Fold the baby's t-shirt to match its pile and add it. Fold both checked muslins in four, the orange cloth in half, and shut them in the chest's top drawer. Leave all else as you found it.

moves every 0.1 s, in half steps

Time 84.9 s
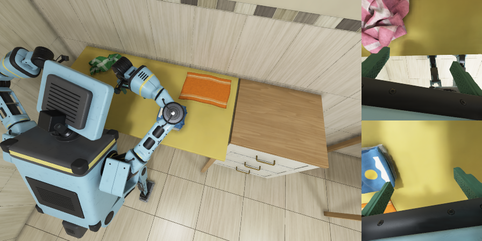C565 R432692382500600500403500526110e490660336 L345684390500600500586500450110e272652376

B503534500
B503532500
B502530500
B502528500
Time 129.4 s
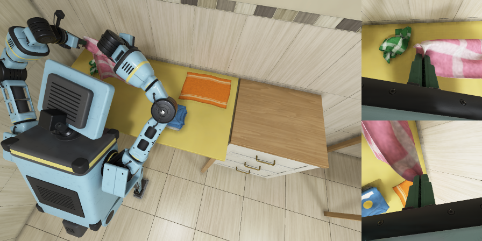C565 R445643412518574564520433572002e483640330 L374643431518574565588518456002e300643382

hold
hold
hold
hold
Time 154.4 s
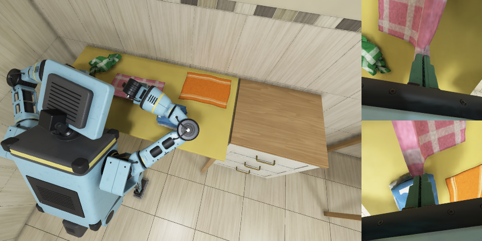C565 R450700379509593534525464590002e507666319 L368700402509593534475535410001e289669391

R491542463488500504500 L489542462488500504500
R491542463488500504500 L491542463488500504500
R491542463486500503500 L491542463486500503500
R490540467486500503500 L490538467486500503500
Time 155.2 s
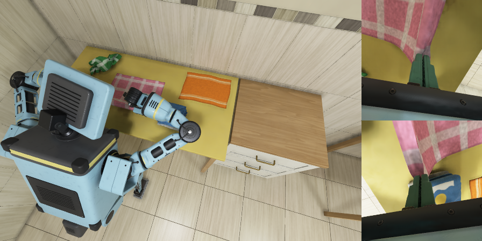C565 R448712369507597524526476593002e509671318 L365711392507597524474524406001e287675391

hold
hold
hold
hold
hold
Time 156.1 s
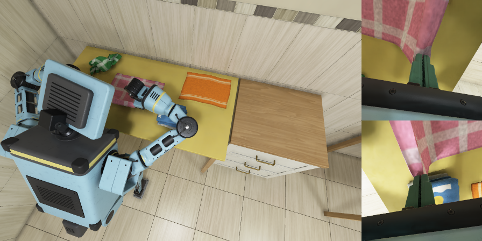C565 R447710375503599510526490596002e506670324 L363709398503599510474510404001e287676392

R502500542474500507500 L499498538473500509500e519482503
R503500540477500506500 L502498534476500508500e523488505
R503500525485500505500 L500500522485500505500
hold
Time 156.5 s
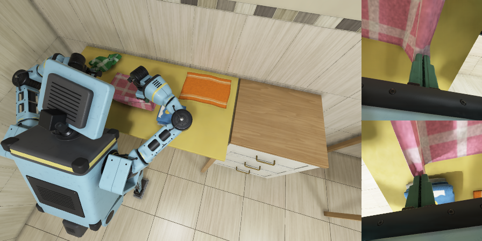C565 R447710383498600493527507596002e500671332 L363709405498600493474493404001e291673392

hold
hold
hold
hold
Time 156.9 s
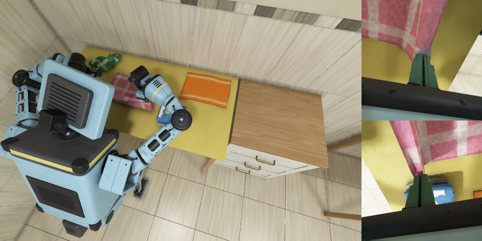C565 R447710383498600493527507596002e500671332 L363709405498600493474493404001e291674392

hold
L500500500
hold
B504500500
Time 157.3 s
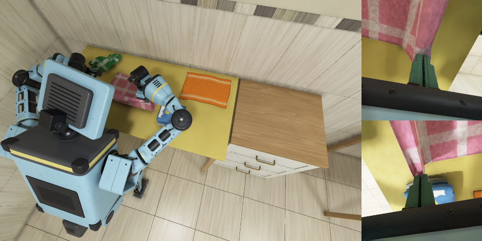C565 R447710383498600493527507596002e500671332 L363709405498600493474493404001e291674392

B516500500
R501502503 B532500500
B545500500
B552500501
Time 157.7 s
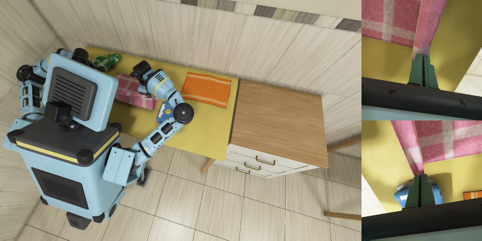C565 R450710394498600494527507596002e503671343 L367709416498600493474493404001e294674404

B553500501
B545500500
B533500500
B517500500
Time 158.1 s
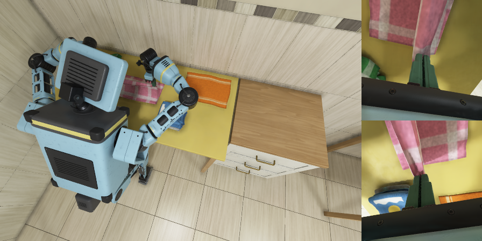C565 R456710414498600493526507596002e509671363 L372710436498600493474492404001e300674423

hold
hold
hold
hold
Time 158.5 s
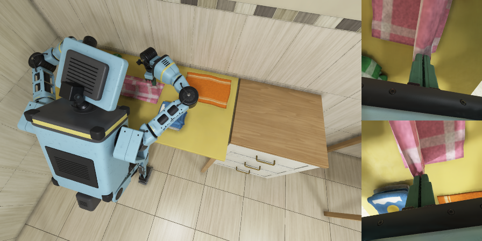C565 R456709414498600494526507596002e509671364 L372709436498600493474493404001e300674424

hold
hold
hold
hold
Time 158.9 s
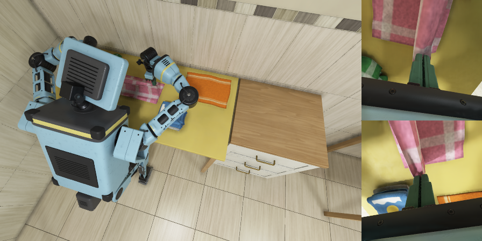C565 R456710414498600493526507596002e509671364 L372709436498600493474493404001e300674424

hold
hold
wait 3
R501502503 L501502503
R505510515492500502500 L505510515492500502500e509492501
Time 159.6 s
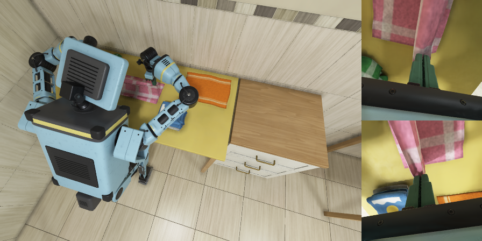C565 R456710415498600493526507596002e509671364 L372709437498600493474493404001e300674424

R509518527485500505500 L509518527485500505500e526488505
R510522533482500505500e479504525 L512520534482500505500
R511524531483500504500e474490526 L510522533482500505500
R509522530483500504500 L509524530482500505500e533504507
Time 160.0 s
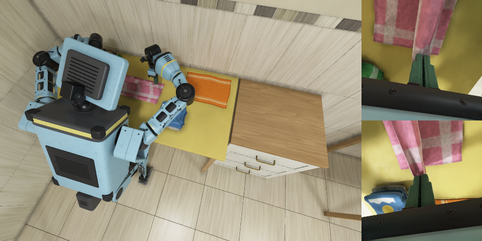C565 R458714421495598481526520595002e504671369 L374713443495598481474480405001e306673426

R509526530482500505500 L510526528482500505500e539496506
R510528528482500505500e472510529 L510524528485500505500e539500506
R510530525483500504500e467504529 L507528526482502505500e540508509
R507526526483500504500e464506529 L507528526482502505500e543508507
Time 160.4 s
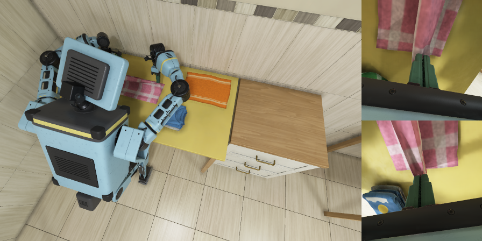C565 R460720428491594468525533591002e498673376 L376719450491594468475467409001e315674427

R506530523483500504500e463510531 L507532526485500505500e543516507
R508532524483500504500e462510533 L507532526485500505500e543522504
R506532523485500505500e458518532 L506534523485500505500e552524505
R506534520486500503500 L507536519485500505500
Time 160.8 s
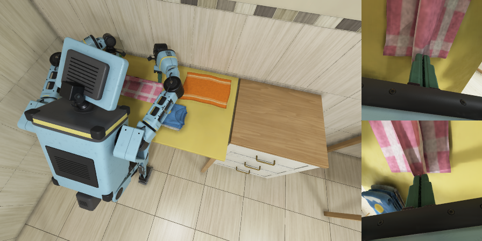C565 R461727433488589456523545586002e489676383 L377726455488589456476455414001e326678429

R505538518486500503500 L506536516485500505500
R504538512487500501500 L503538514488500504500
R503536509490500501500 L502538511491500503500
R501524506494500501500 L501524506
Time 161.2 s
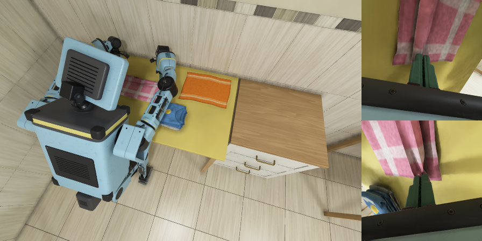C565 R462735436486584448523554581002e480683388 L378734458486584448477446419001e336685428

L500506500499500502500
hold
L500500500
hold
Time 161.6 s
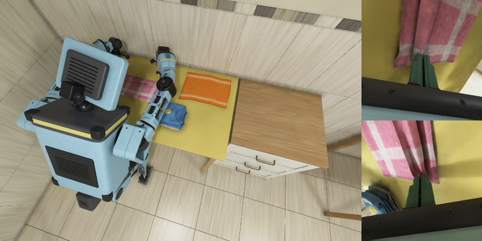C565 R462736436486584448523554581002e479684389 L378735458485584448478446419001e337686428

hold
R497472493511500498500 L499472494512500496500
R495446485523500494500 L496444488526500493500
R494430480530500494500 L494428484532500492500e420436498
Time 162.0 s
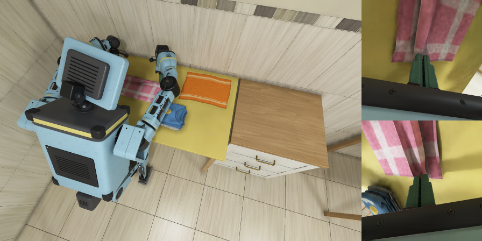C565 R462731435488589455524547585002e486678385 L378730458487589456476454414001e329681429

R496428481530500494500 L495428485530500491500e430440490
R497428486532500492500 L496428488530500491500e441444488
R495428490532500492500 L497428491533500490500
R498426489533500490500 L497428491533500490500
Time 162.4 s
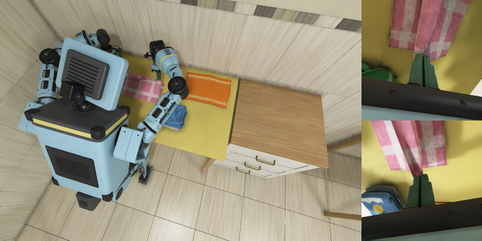C565 R461715431494597478526523594002e497667374 L377714454494598479474478406001e315668426

R498424492533500490500e524448456 L497424491533500490500
R499426494532500492500 L497426493532500492500
R499424497532500492500 L499424497532500492500
R501424503532500492500 L501424503530500491500e476458478
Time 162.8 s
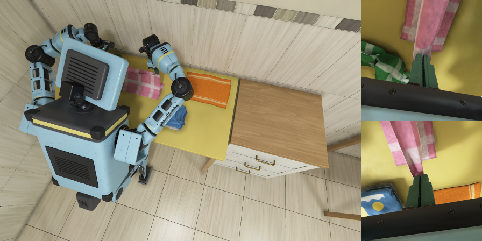C565 R460698430501600502527498596002e502657365 L377697453500600503473503404001e307659422

R501422506530500491500 L503422507530500491500e482456476
R501420506530500491500 L502422508529500492500e485462479
R501418506529500492500 L502422508529500492500e487466480
R503418507529500492500e501482484 L502420508529500492500e488466478
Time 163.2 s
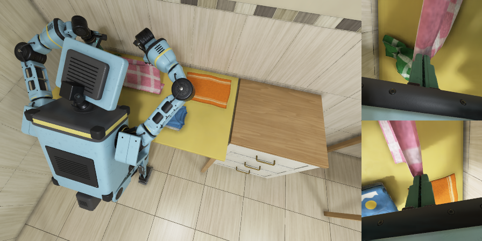C565 R461680431507597525526474593002e502649359 L377680454507596525474526407001e304650417

R503420507528500490500e500486488 L503420507529500492500e491468477
R502420508527500491500e496482488 L503418507526500493500
R500418507524500492500e494486494 L501420506523500494500e502484489
R501418506520500494500e489484498 L501420506520500494500e506488494
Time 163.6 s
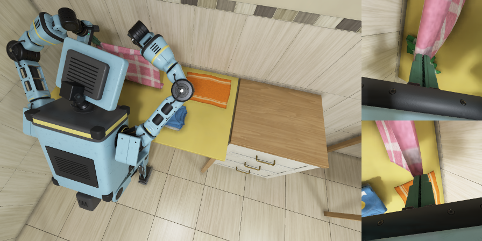C565 R461662432513589544524454586002e502646357 L378662455512589544476546414001e303645413

R503420507518500495500 L502422508518500495500e509480489
R503418507518500495500 L502418508518500495500e512470482
R501422506517500496500 L501422506517500496500e514476485
R501446503512500496500e487488501 L502446504511500498500e513488494
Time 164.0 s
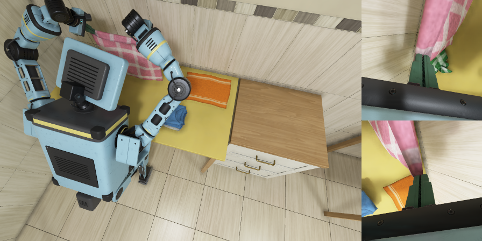C565 R461645434515582555522443579002e498640356 L378644457515582555478557421001e306639410

R502480501
L501500503
hold
hold
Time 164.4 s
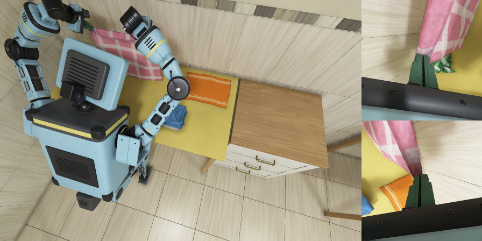C565 R462642434516581557521441578002e497640356 L378642457515581556478558422001e306639410

hold
hold
hold
hold
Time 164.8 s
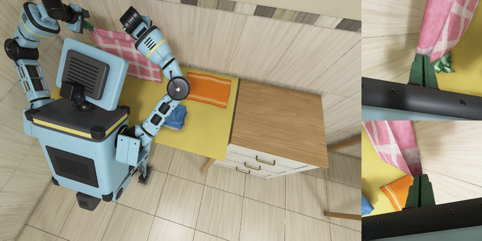C565 R462642434516581557521441578002e497640356 L378642457515581556478558422001e306639410

hold
B499500500
B492500500
B478500500
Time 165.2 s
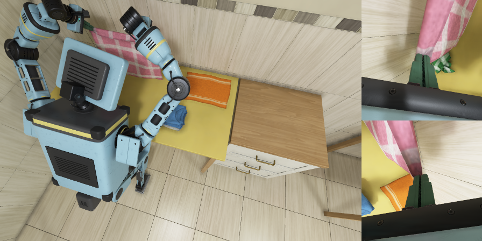C565 R462643433516581557521441578002e497640355 L378642456515581556478558422001e306639409

B462500500
L497494486503500499500 B452500501
R497494491 B447500501
L500498500 B451500500
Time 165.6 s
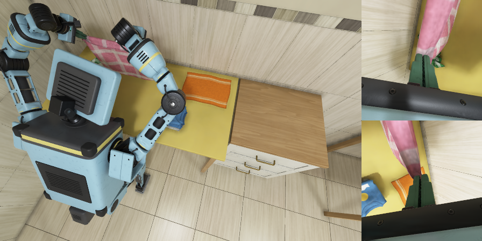C565 R456642414516581557521441578002e492640336 L372641436516581557478559422001e301639390

B461500500
B474500500
hold
hold
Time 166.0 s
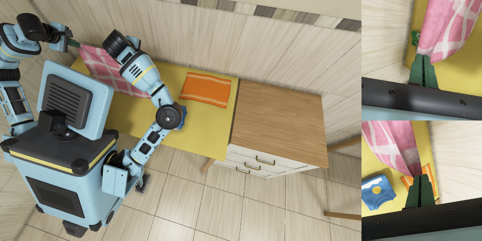C565 R452642401516580557521441578002e488640324 L369641424516581557478559422001e297639378

hold
hold
hold
hold
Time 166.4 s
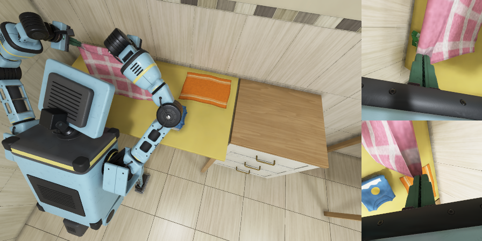C565 R453642403516581557521441578002e489640325 L369642426515581557478559422001e298639379

hold
hold
hold
L498500499
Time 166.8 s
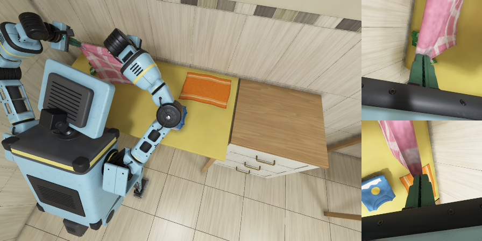C565 R453642403516581557521441578002e489640325 L369642426515581557478559422001e298639379

L500500500
hold
hold
hold
